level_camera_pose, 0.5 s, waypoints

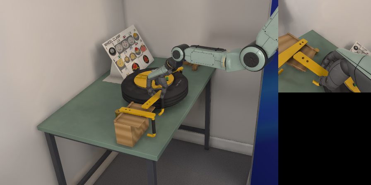R 31 748 1358, 0 100 0, -83 0 55, 25, tips 20 34 148, 31 78 150, 8 78 150, -14 51 68. Base. Camera 1647, -4 47 88, 100 8 0
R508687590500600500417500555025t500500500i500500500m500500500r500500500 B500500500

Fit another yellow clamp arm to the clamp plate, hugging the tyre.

R515658552500600500400500509011t505539484i497479493m499481492
